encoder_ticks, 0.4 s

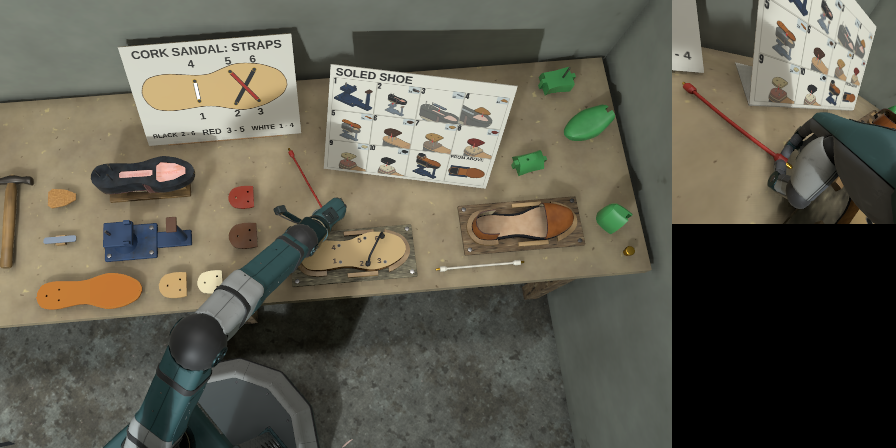R joints 76 39 93 7 24, 243 -637 -3, 26 -4 -96, -10 -100 1, 1, tips 20 35 106, 19 56 108, 6 45 63. Torso joints 481. Base. Camera -115 -347 1482, 21 -19 -96, -67 -75 0
2917,2492,3110,2132,2326,1,20,35,106,19,56,108,6,45,63,481,0,0,2048

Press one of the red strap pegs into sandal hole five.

2917,2494,3111,2130,2326,4,20,32,106,19,59,108,6,45,63,481,0,0,2048
